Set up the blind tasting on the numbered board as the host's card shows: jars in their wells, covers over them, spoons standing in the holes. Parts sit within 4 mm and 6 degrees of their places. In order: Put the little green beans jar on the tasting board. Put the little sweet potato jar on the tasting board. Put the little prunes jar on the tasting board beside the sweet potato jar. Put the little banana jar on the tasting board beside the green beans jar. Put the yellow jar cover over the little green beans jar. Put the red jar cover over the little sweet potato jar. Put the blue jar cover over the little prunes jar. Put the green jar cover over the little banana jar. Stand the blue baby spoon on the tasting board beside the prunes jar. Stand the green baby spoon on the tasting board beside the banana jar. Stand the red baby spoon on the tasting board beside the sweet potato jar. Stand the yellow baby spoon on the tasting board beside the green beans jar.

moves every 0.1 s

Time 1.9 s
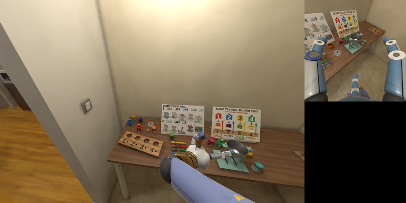C528 R566602325579536550540530414142t500418647i571541647m429541647e550540231 E511528

hold
E490509
E465530
E436555
E415572
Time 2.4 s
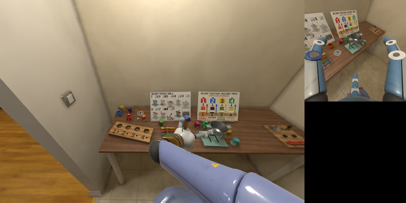C537 R549598335569536562554530422142t500418647i571541647m429541647e549537240 E502537

E415572
E436554
hold
hold
hold
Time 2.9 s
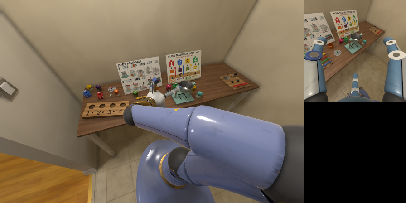C550 R519594346550536579573530439142t500418647i571541647m429541647e544532254 E486550

hold
hold
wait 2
R500497500
R500490500e500491500
R500484500e499482501
